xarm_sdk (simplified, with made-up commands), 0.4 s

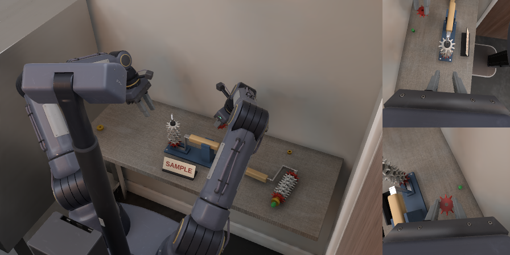R 627 -11 106, 16 45 -88, 95 -31 1, 32. L 502 228 180, 3 -41 -91, -100 -5 0, 31. Base. Camera -430 -478 1192, 63 36 -69, 46 -89 -4
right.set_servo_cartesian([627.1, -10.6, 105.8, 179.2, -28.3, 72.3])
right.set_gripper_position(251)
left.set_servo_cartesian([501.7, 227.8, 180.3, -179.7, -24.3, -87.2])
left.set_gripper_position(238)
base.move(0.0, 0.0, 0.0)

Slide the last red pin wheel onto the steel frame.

right.set_servo_cartesian([572.3, 62.5, 183.1, 180.4, -26.6, 95.9])
right.set_gripper_position(0)
left.set_servo_cartesian([490.9, 340.3, 148.0, -179.8, -10.9, -91.5])
left.set_gripper_position(346)
base.move(0.0, -0.1, 0.0)
